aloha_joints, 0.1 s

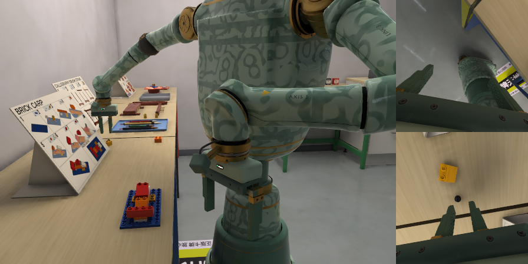R joints 2 83 -43 55 127 -59 -83, 220 -719 51, 1 -1 -100, 86 -51 1, 28. L joints 39 57 -63 121 90 -106 92, 336 256 107, 0 0 -100, 0 -100 0, 110. Torso joints 451. Base. Camera 678 628 410, -57 -78 -26, -80 59 -2
[0.689, 0.987, -1.096, 2.111, 1.576, -1.843, 1.600, 1.00, 0.041, 1.444, -0.747, 0.960, 2.224, -1.028, -1.452, 0.26, 0.451, 0.000, 0.000, 0.000]

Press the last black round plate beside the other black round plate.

[0.689, 0.986, -1.097, 2.111, 1.576, -1.843, 1.600, 1.00, 0.045, 1.431, -0.748, 0.958, 2.200, -1.019, -1.447, 0.26, 0.451, 0.000, 0.000, 0.000]
